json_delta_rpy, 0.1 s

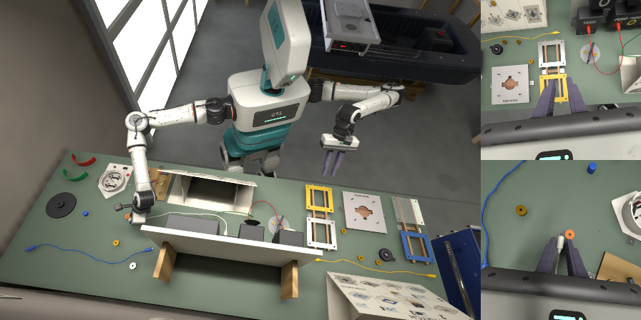R 271 -704 26, -14 -44 -89, -98 17 7, 22. L 426 135 277, 39 -17 -90, -38 -92 1, 25. Base. Camera 738 -411 1112, -48 22 -85, 33 94 6

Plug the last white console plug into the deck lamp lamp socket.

{"right": {"position": {"x": 0.1, "y": 0.3, "z": -2.6}}}
